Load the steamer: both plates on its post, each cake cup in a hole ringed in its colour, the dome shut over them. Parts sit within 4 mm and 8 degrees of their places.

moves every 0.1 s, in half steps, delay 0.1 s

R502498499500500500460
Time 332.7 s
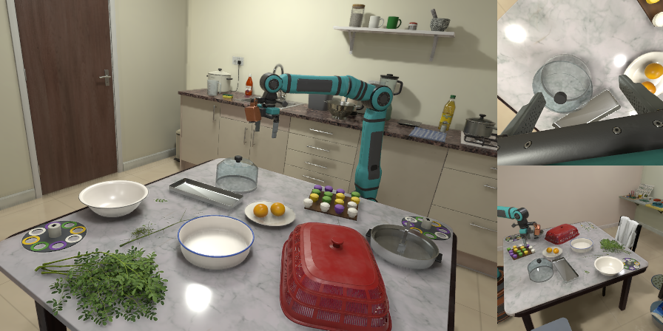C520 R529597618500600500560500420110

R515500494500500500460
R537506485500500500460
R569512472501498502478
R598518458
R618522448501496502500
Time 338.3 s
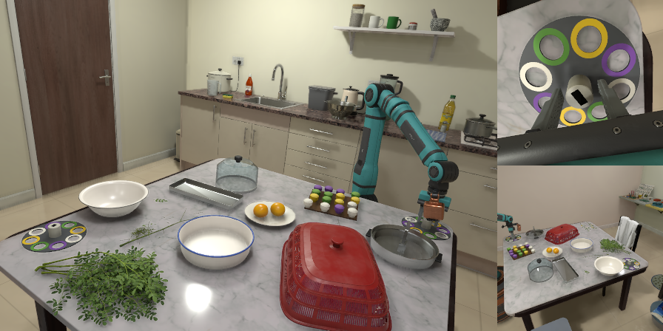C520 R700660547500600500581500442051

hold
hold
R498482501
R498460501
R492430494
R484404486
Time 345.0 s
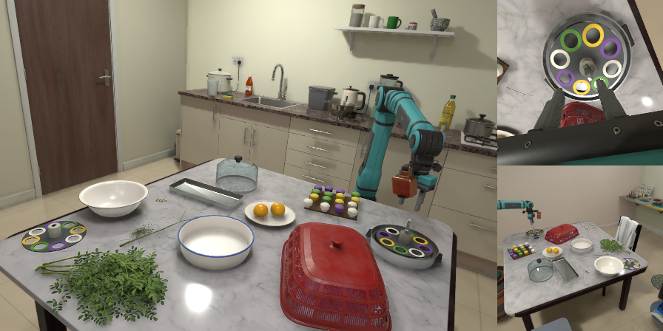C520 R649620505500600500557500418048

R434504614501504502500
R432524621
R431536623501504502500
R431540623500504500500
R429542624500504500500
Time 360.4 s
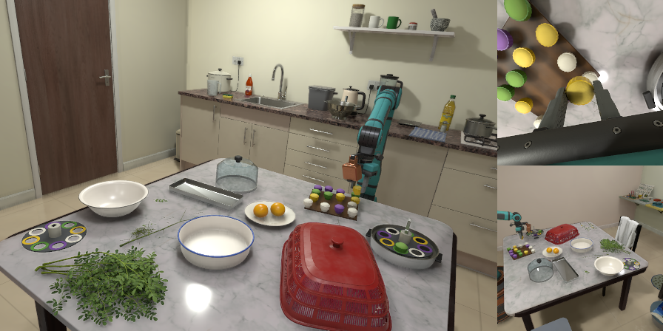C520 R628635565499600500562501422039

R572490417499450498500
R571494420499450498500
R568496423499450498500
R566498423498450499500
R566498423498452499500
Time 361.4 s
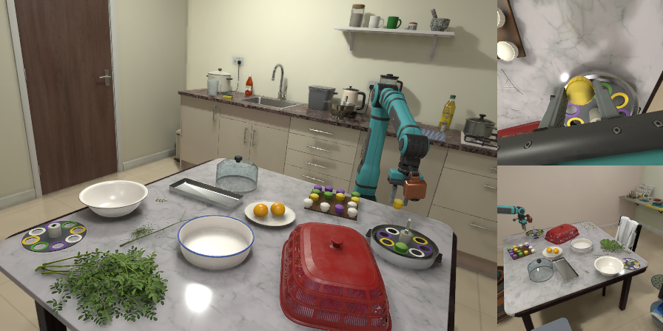C520 R656632531500600500598500479039

R566514394499454498500
R553524394499462498500
R535532403499472498500
R516540429498482499500
R502542456
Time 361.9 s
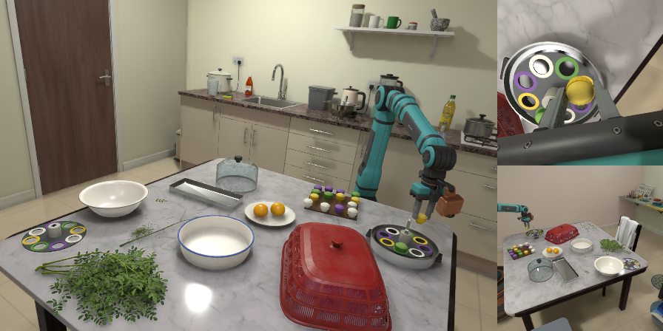C520 R669636509500600501599500512039

R497530480
hold
hold
hold
R501498502
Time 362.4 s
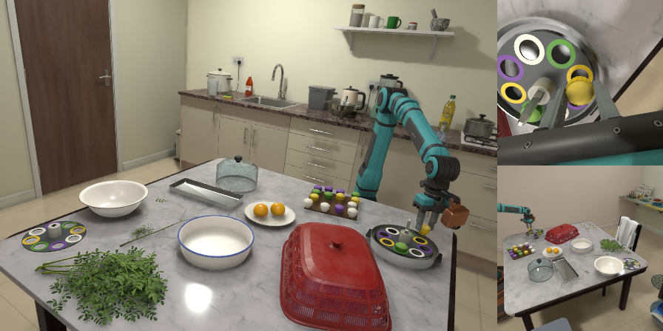C520 R669642503501600500599500516039

hold
R501506502
R501520502
R501534502
R501542502
R501540504
R501532504
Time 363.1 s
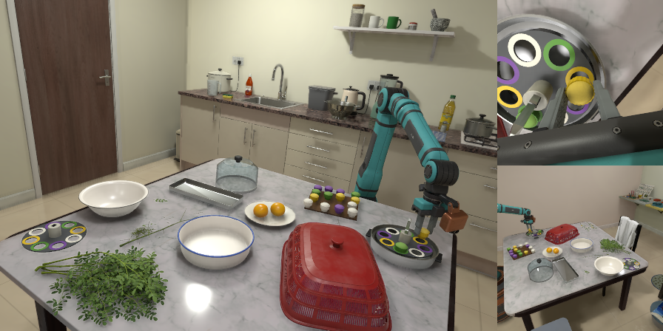C520 R669647503501600500599500516039

R501520504
R501512504
R501506502
hold
hold
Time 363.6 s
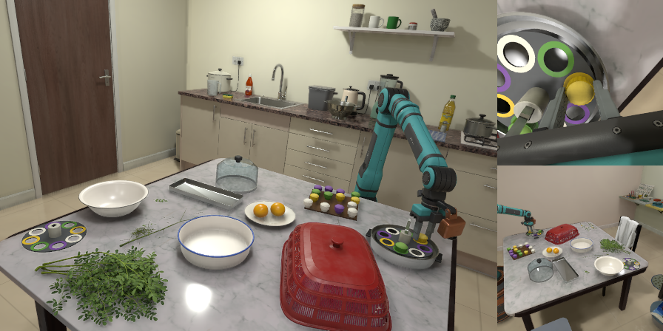C520 R669652503501600500599500516039

hold
R501498502500500500509
hold
hold
hold
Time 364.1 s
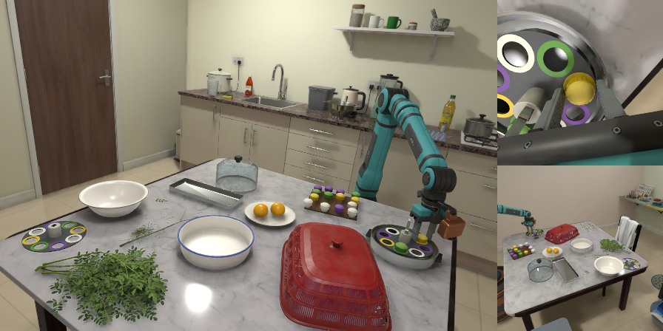C520 R669652503501600500599500516048

R501486504
R501464504
R501444510
R502434522
R495436547500498500500
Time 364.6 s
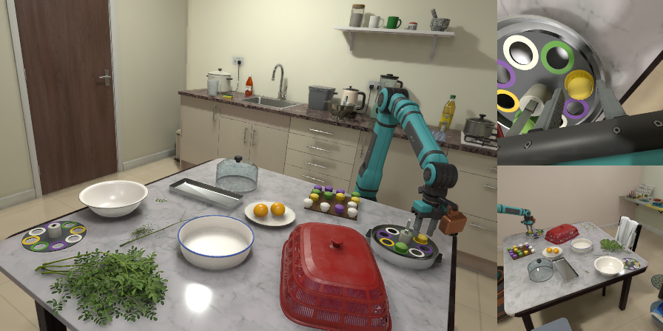C520 R670647503501600500599500516048

R476444577
R451458601500494500500
R428470614500492500500
R412484616501490502500
R401492613501490502500
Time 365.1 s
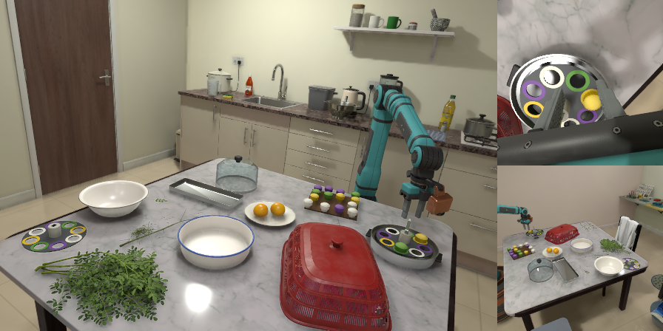C520 R662638520501600500598499519048

R396498610501490502500
R391502607501490502500
R388506604501490502500
R385510601501490502500
R384514599501490502500
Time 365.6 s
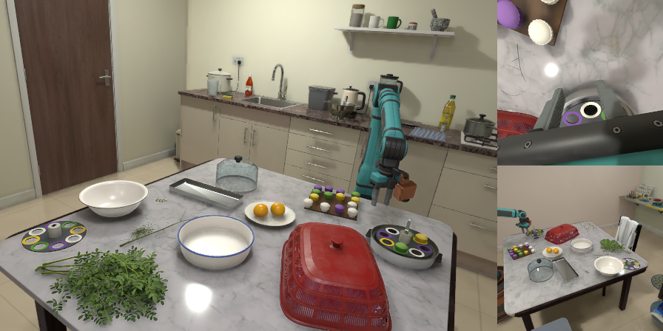C520 R642638539500600499597500526048

R384520599502490501500
R389530593502490501500
R395544585
R415552567501496502500
R443556547
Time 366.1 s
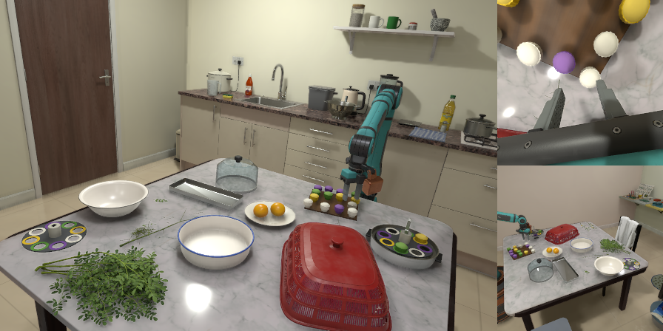C520 R618644559501600500595499532048

R468544526501498502500
R487528512
hold
hold
hold
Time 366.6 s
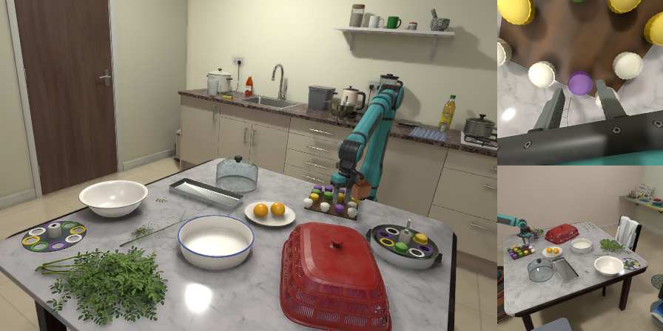C520 R612651564500600500594500533048

hold
R500510500
R502520499
R502528499
R502530501
R501526502
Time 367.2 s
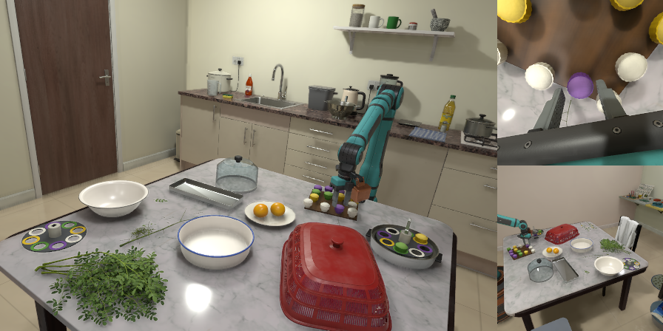C520 R612655563500600500594500533048

R501518502
R500510500
hold
hold
hold
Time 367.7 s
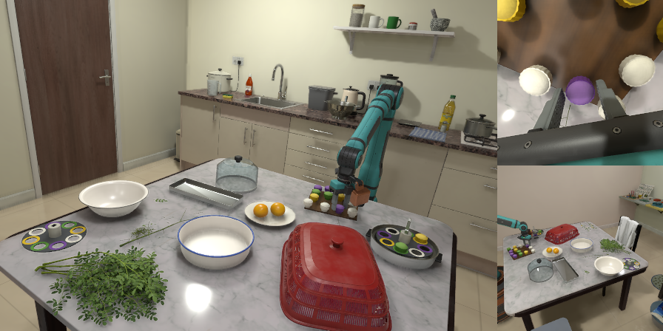C520 R612658563500600500594500533048

R501498502500500500489
hold
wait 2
R502488501
R502468501
R504438499
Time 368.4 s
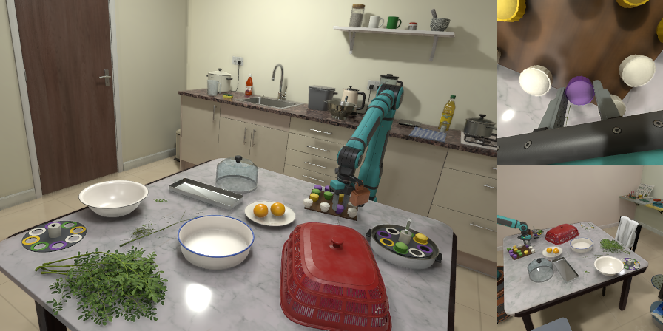C520 R612658563500600500594500533039

R506406492
R515392471500506500500
R529396442500518500500
R540414420500532500500
R547438408500542500500
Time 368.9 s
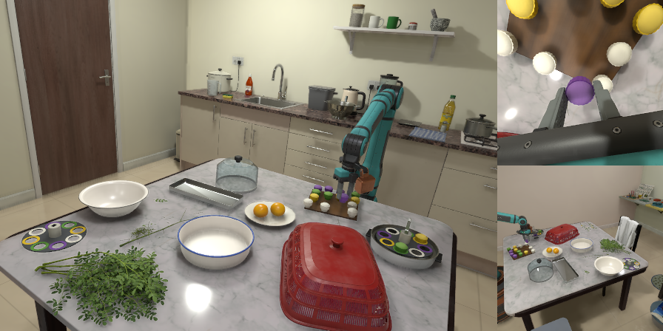C520 R614642560500600500595500530039

R547460408500548500500
R544474413498550499500
R541484418498552499500
R541488422498552499500
R539494423500550500500
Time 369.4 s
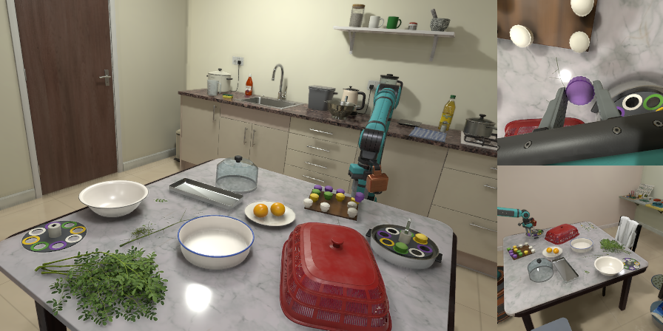C520 R623633541500600500600500498039

R541496422500550500500
R542500420500550500500
R543504415498552501500
R546514410498550499500
R548528405498544499500
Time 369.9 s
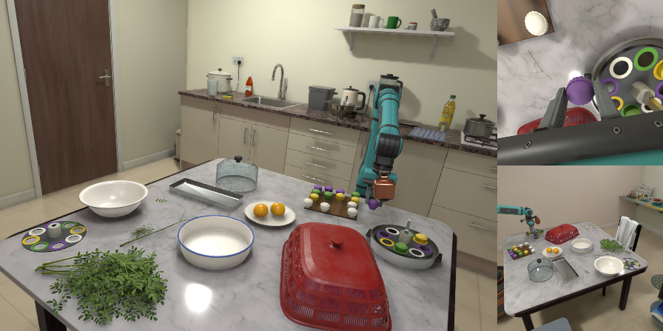C520 R631633525500600501593500463039

R541540416499534498500
R529548440500520500500
R518542468
R507526490
R504510499
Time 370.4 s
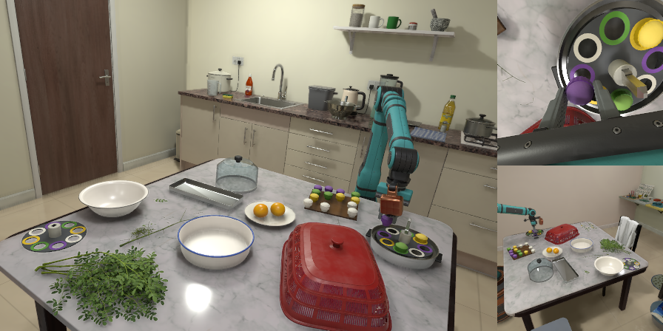C520 R638641510500600501583500444039

hold
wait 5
R499496504
hold
hold
hold
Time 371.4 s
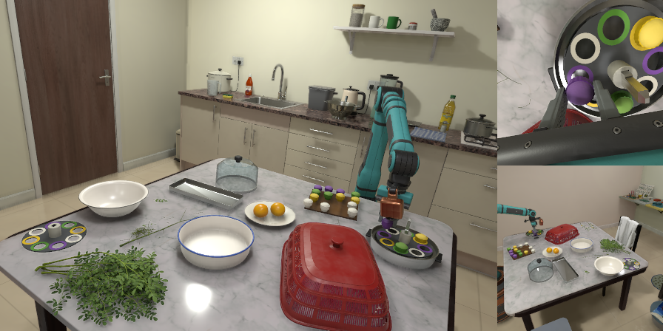C520 R638642509500600500583500444039

R501512502
R500528500
R500542500
R500544500
R501536502
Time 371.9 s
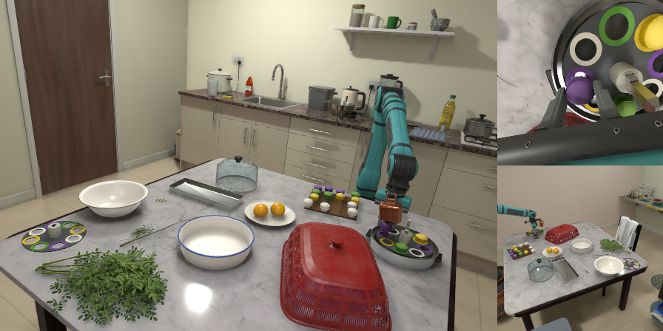C520 R638647509500600500583500444039

R501526502
R501516502
R501510502
hold
hold
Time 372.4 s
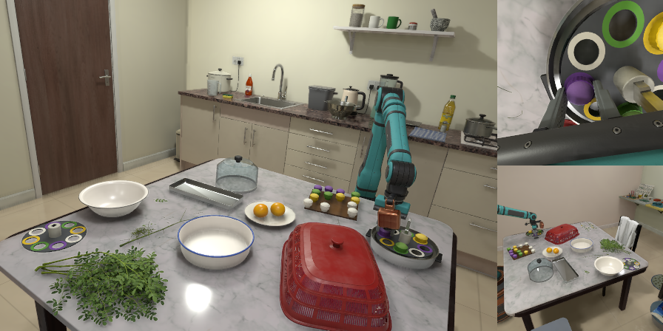C520 R638652509500600500583500444039

hold
R501498502498500501509
hold
hold
hold
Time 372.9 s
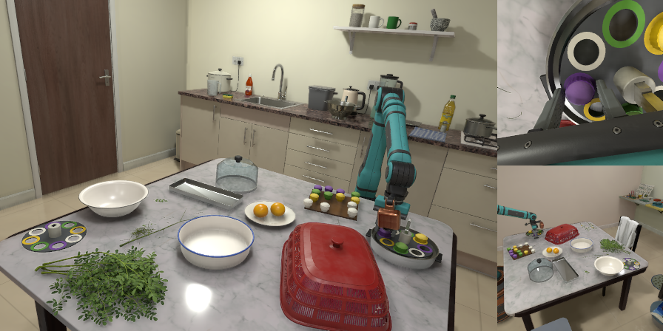C520 R638653509500600500583500444048

R501494502
R501476502
R500456506
R500438516
R501434535
R504438567
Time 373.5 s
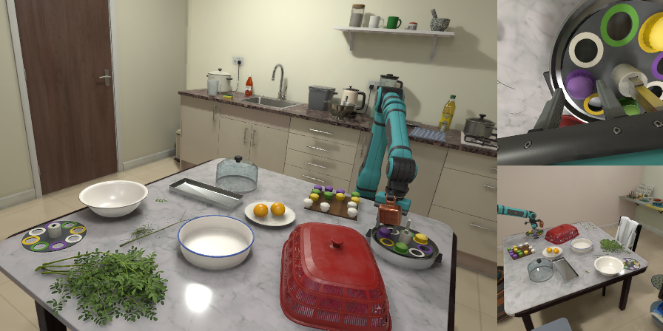C520 R638647510500600500583500444048

R505446600
R506460625
R506472640
R507482643502498499500
R507488645
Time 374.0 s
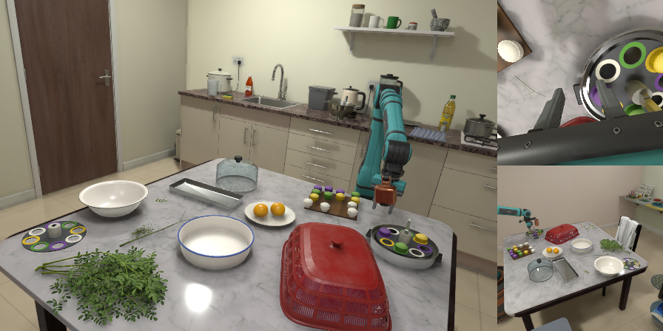C520 R639638526500600499583500444048

R507492645
R507496645500498500500
R508500647500498500500
R507504645
R507508645
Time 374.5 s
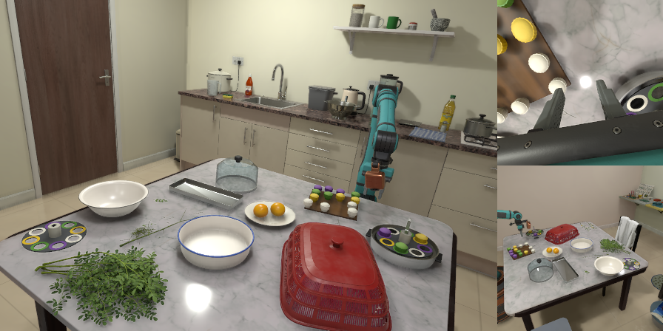C520 R640636557500600499583499445048

R507512645502498499500
R507520643
R506528640
R506542627501498502500
R506556610
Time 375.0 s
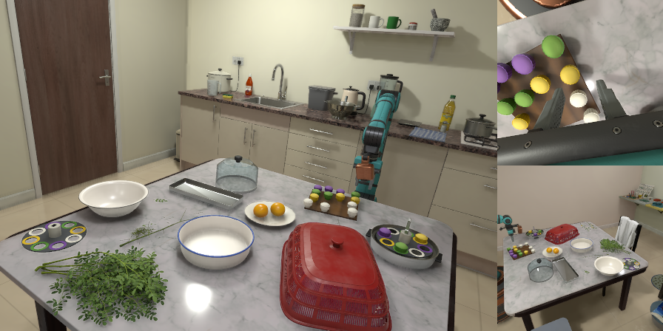C520 R641640586501600499584499446048

R505560578
R504556545
R501538518
hold
hold
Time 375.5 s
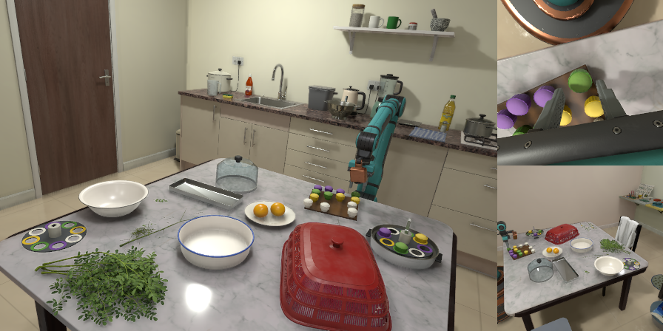C520 R642651602500600499584500446048

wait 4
R501500498
hold
hold
hold
R501510498
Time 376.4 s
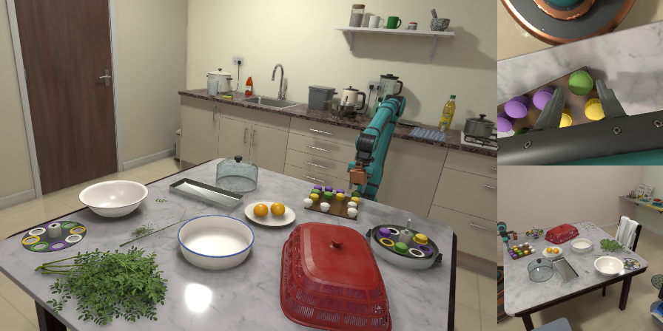C520 R642652601500600500584500446048

R501520498
R501530498
R500532500
R500526500
R500518500
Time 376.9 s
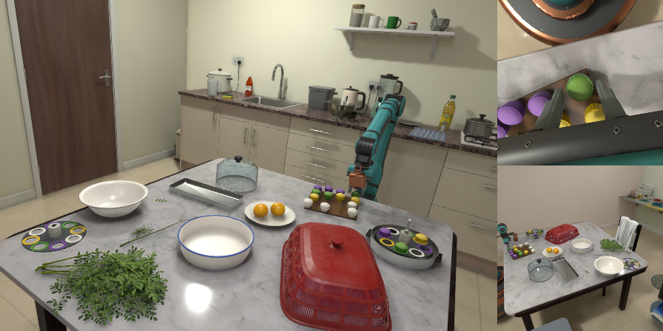C520 R642656601500600500584500446048

R502510499
R502506499
hold
hold
R500500500500500500489
hold
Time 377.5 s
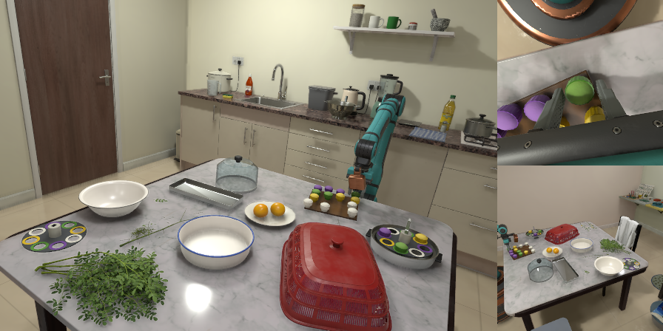C520 R642658601500600500584500446048

hold
hold
R500496500
R501478502
R502454499
R504426493
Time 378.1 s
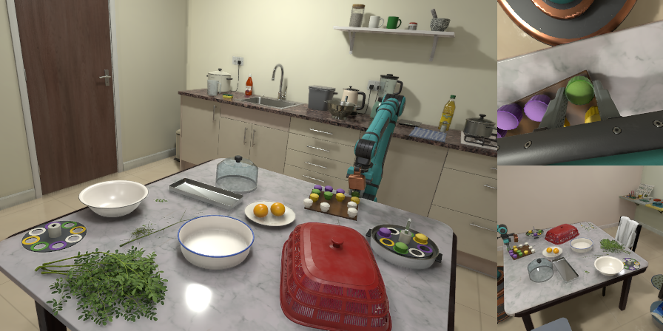C520 R642658601500600500584500446039

R506406478500498500500
R513402449502488499500
R519410418502476499500
R523432398500462500500
R524452392500454500500
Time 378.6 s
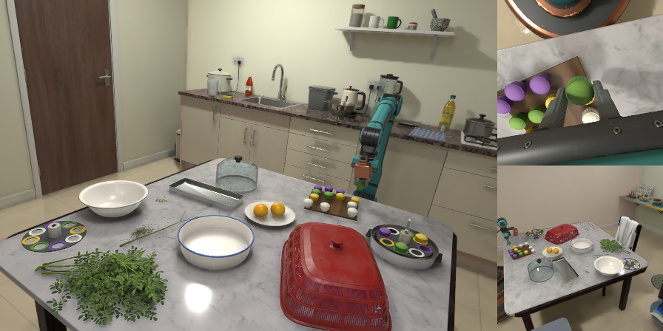C520 R643641595500600500587500451039

R525468395499450498500
R523478402499450498500
R522484409499448498500
R521488413500448500500
R521492417500448500500
